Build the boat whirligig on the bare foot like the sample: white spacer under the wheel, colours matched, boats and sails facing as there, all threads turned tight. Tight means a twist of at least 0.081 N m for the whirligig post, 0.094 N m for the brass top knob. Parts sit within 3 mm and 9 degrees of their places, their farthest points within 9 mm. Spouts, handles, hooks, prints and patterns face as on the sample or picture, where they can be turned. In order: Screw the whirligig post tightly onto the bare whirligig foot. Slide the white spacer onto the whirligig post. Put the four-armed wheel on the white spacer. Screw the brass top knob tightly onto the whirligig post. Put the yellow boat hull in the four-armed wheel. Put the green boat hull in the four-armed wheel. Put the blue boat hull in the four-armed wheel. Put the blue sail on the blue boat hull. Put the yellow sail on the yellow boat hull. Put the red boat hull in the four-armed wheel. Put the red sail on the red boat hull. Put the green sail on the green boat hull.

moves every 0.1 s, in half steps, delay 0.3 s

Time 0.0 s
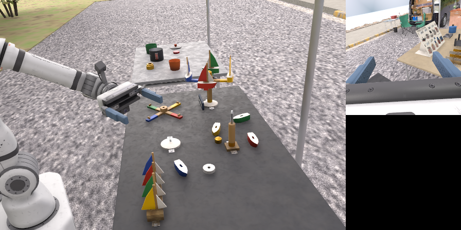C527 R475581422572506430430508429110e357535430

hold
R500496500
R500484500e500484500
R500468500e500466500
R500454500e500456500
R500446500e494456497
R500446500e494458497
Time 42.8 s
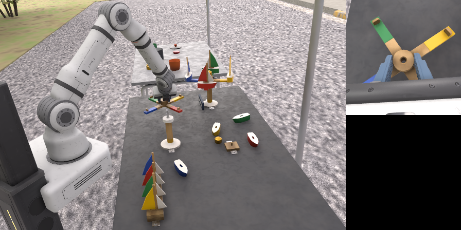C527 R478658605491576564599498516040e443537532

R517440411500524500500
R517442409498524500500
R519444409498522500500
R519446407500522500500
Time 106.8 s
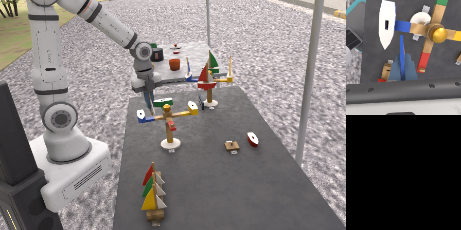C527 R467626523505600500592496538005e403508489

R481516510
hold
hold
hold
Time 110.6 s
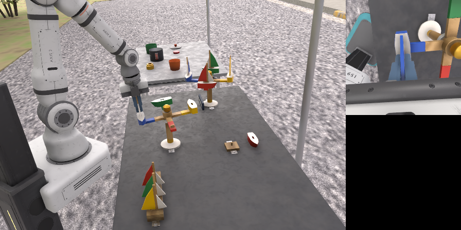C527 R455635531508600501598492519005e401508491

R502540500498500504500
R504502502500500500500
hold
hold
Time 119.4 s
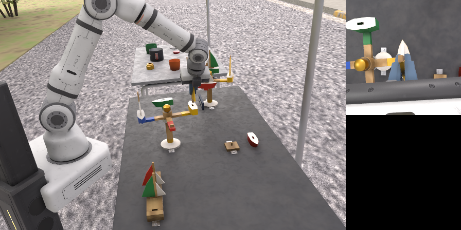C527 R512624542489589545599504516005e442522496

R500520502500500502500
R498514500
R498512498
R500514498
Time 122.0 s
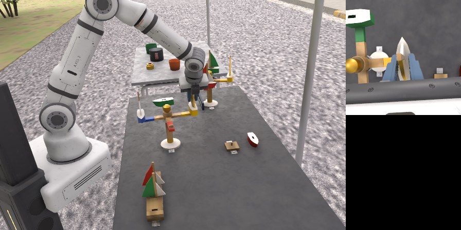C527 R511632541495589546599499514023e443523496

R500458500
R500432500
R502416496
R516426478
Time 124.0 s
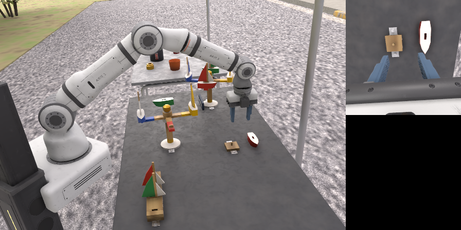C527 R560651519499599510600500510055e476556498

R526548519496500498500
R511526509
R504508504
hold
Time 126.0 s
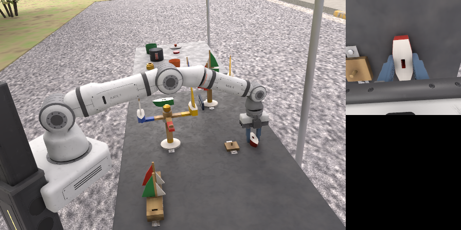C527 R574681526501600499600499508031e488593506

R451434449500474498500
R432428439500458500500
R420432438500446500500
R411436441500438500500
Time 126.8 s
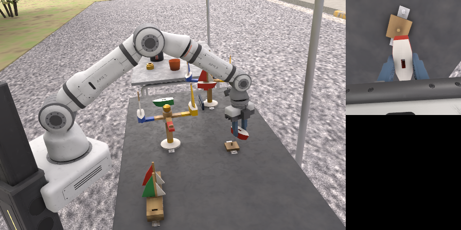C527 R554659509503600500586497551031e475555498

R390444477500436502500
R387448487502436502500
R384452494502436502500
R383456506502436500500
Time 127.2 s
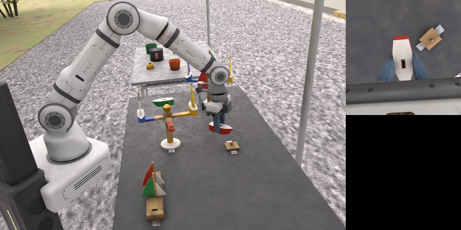C527 R532647502503600502555497584031e459534492

R384460514502438500500
R387470523500446502500
R399482528500458502500
R425498529500476502500
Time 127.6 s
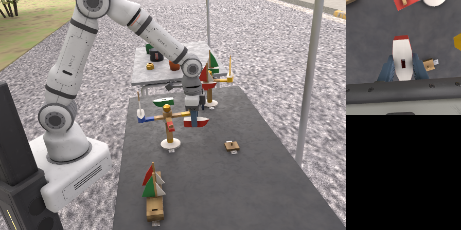C527 R508638501502600504512496599031e439520490

R452510521502490502500
R479512510
hold
hold
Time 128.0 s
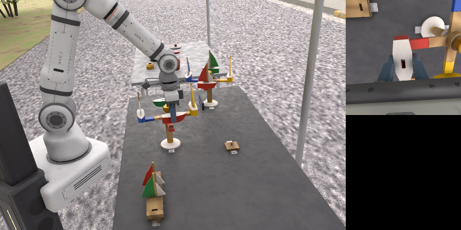C527 R489635506501600504487497599031e423513490

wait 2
R500510502
R500520502
R500522502
R500516500
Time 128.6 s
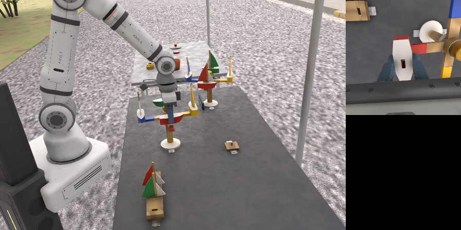C527 R488636507500600504487496599031e423512490

R498512500
R500514500
R500516500
R500516500
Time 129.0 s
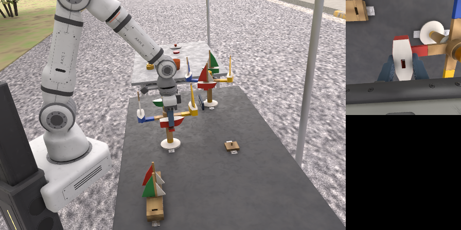C527 R488640507500600504487496599031e425513491

hold
hold
hold
R500510500502500500500
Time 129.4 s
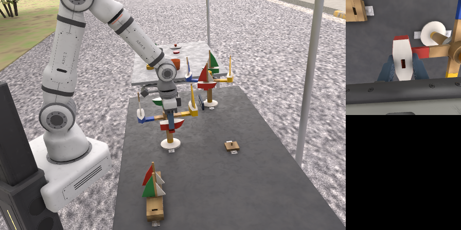C527 R487643507500600504487496599031e428514491

R500516500
R500520500
R500516500
R498516500
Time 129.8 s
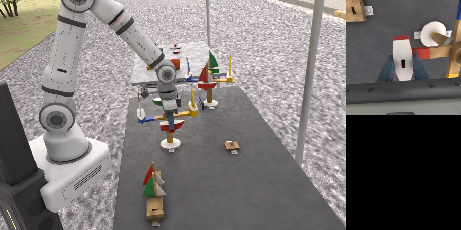C527 R487644507500600505486495599031e428515491

hold
hold
R500500500492500499500
R502490500486498499519
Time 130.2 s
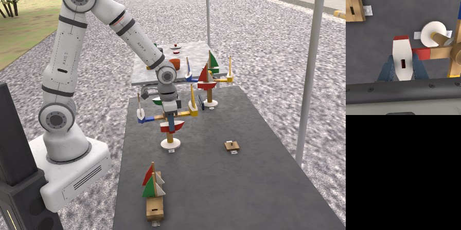C527 R487645507500600506487495599031e429515492

R502490500488498499500
hold
R500498498
hold
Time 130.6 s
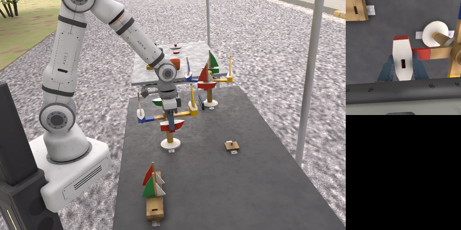C527 R488644508501600500486500599031e428515492

hold
R500496500
R500480500
R498460496500500500483
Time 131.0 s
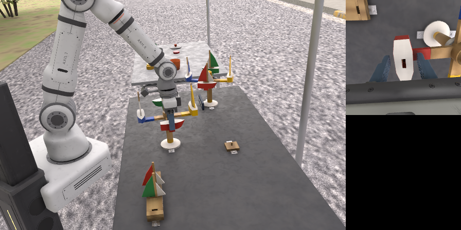C527 R488643507501600499486501599050e428514493

R488444475500502500500
R479438446
R468452418500502500500
R462474402500504500500
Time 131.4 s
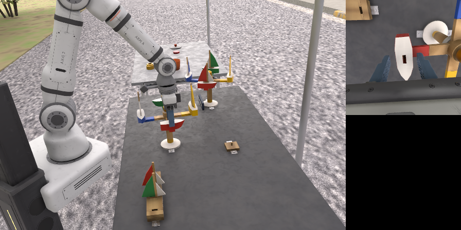C527 R487638507501600499486501599047e425513492

R458496395
R458508393500504500500
R460524396500504500500
R462538400500504502500
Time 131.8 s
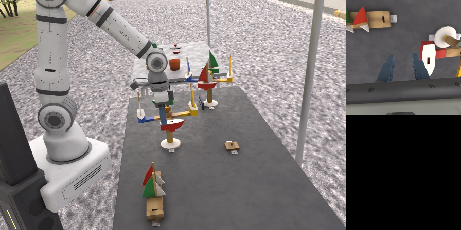C527 R481629489501600499488501599033e412509485

R467560410498504502500
R471578425498504500500
R481594450
R491600473
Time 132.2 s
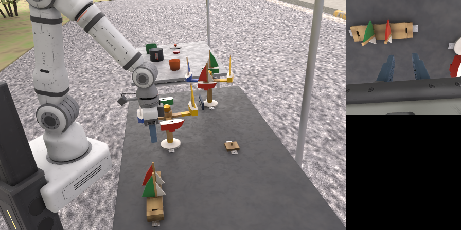C527 R472635468501600500491500600033e408509480

R497584490
R498560498
R498530500
hold
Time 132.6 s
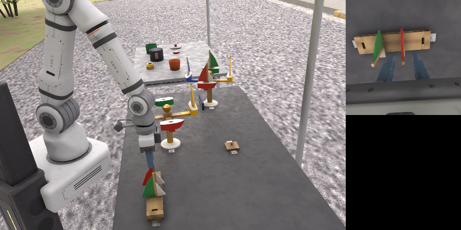C527 R469654459501600500492500600033e423513473

hold
hold
R500516500500502500500
R500532500
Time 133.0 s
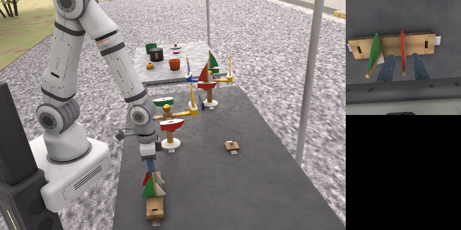C527 R469660459501600499492501600033e432516471

R500540500
R500540502500500500482
R498534502
R500526500500500500469
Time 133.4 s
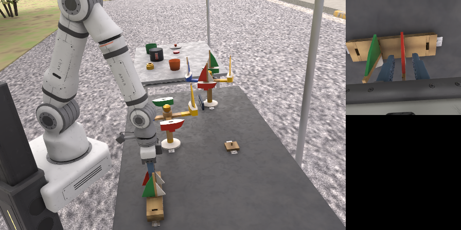C527 R469664459501600499493501600033e435518470

R500514498
R500508500
hold
hold
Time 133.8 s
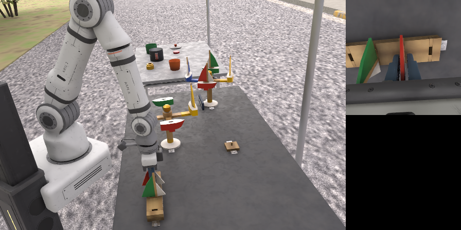C527 R469671459501600499493501600009e442522468

hold
R500500500
R500486500
R500466502
R503442512
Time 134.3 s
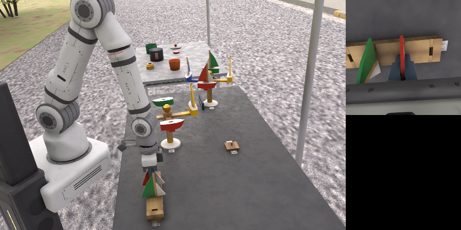C527 R469671459501600499493501600005e443523467

R510428525
R520418544502498502500
R524416561502496502500
R529420571504496500500
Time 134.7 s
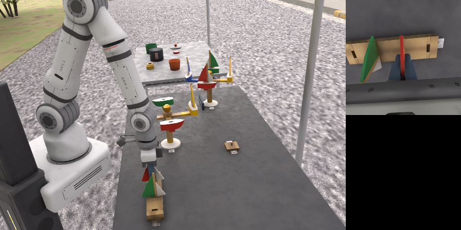C527 R469665460501600499493501600005e436519470

R531424575504496500500
R532428580504496500500
R532430582504496500500
R534434586504496500500
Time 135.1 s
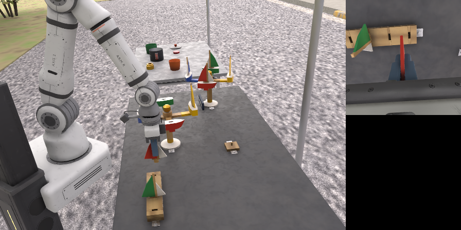C527 R473647471501600500491500600005e421512479

R536440586504496500500
R535448588502496500500
R534460586502496500500
R528486565
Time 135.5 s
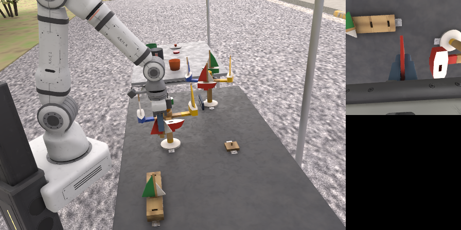C527 R480633488500600502488498599005e413509484

R518510540
R508514517
R501506506
hold
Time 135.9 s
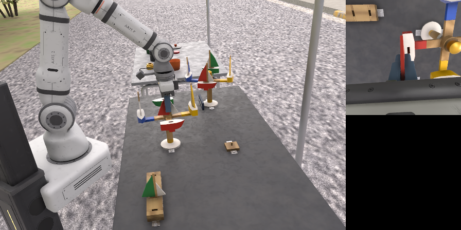C527 R487625505500600503486497599005e414510488

hold
R500510498502502500500
R500518498
R500520498
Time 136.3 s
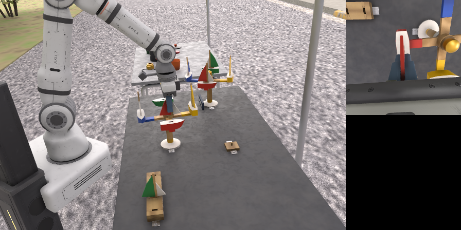C527 R488626507500600503486497599005e416510489

R500516500
R500514500
R500512500
R500514498
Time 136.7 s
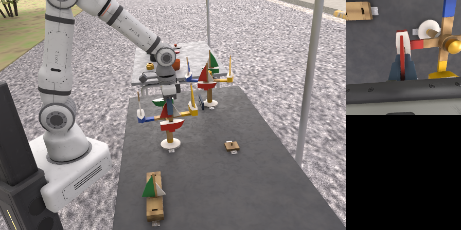C527 R488629507500600504487496599005e418511489

R500514500
R500512500
hold
hold
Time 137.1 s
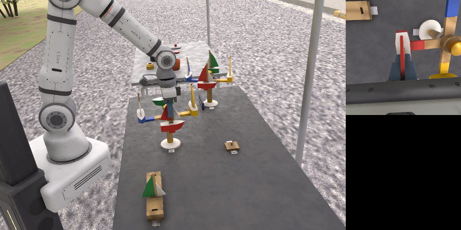C527 R488632507500600504487496599005e420511489

R500518498502500500500
R498528498504500500500
R498530498
R498526500500500502500
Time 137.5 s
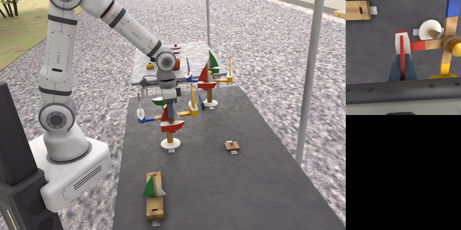C527 R488633507500600505487496599005e420512490

R500528500
R500530500
hold
R498530500
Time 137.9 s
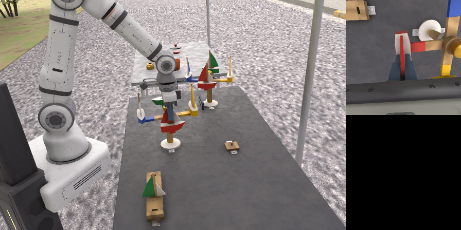C527 R488635507500600507487494599005e422512490

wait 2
R500522500500500502500
R500516500
R500522500
R500528500
R498534500
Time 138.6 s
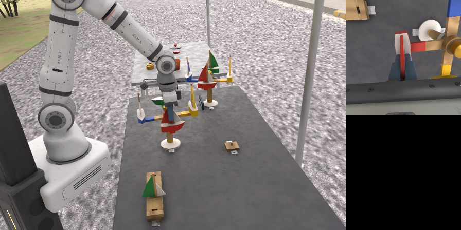C527 R488635507500600507486493599005e422512490

R498538500
hold
hold
R500526500500498502500
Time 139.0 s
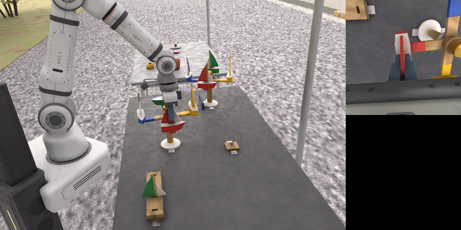C527 R488635507500600507486493599005e423512490

R500518500
R500524500
R498532500
R498538500
R498542500
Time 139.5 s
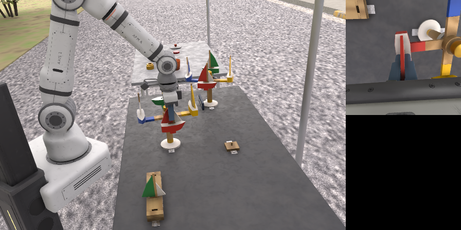C527 R489635507500600508486492599005e423512489

R498544500
hold
R504502502500500500500
hold
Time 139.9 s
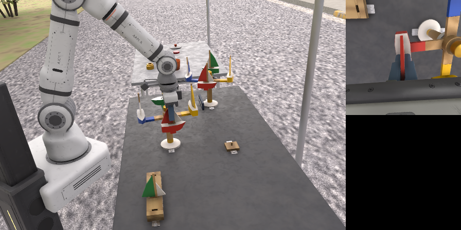C527 R489635507500600508485492599005e423512489

R504506500
hold
hold
R502500502492496501500
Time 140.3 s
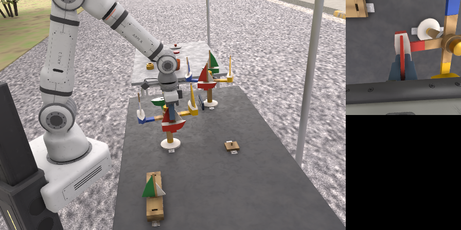C527 R489635507501600508485492599005e422512489

R502496504486494501525
R502496504488496501500
hold
hold
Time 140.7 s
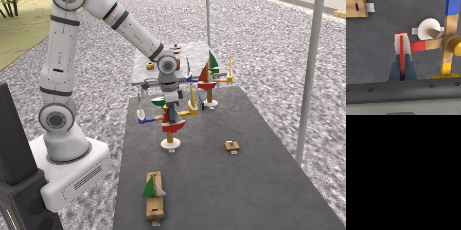C527 R489635507500600507484494599005e423512490

hold
hold
R500498500500498500504
R500482500
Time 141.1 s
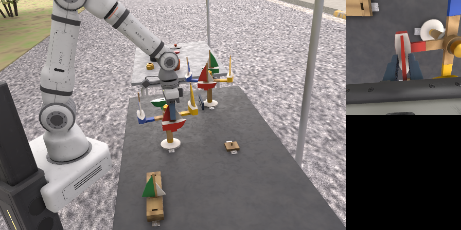C527 R490634508500600501483499599023e423513491

R500460500
R500430500
R496414498
R475420485500502500500
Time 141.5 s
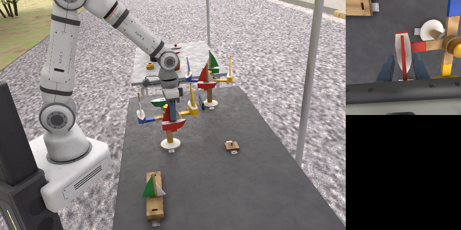C527 R490633508500600501482499598034e422512491

R453442469
R431476449500502500500
R422510434500504500500
R425532422498504500500
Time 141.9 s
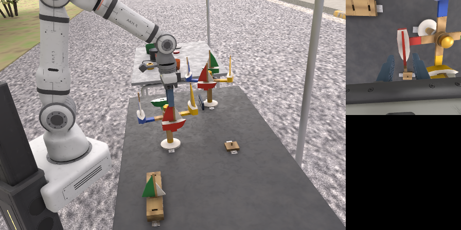C527 R488617507500600501482499598034e411509488

R436542417498504502500
R449548410498504502500
R461552406498506500500
R474556403
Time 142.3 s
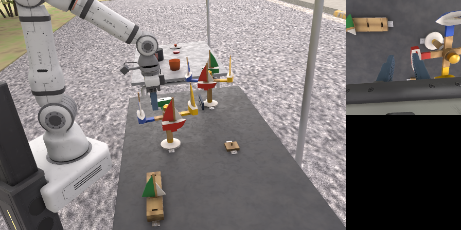C527 R473617494501600501485499599034e395507483

R486560402498504500500
R500562401498504502500
R510564402498506502500
R520566405
